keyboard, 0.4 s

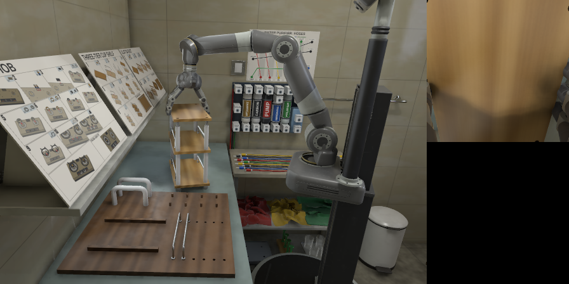R -110 307 1298, -6 100 -1, -97 -6 -22, 152, tips 0 -94 175, 30 86 178, 0 86 177, -30 87 178. Camera 647, 1 33 94, 100 -3 0

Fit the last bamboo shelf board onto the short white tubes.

> f22 x10
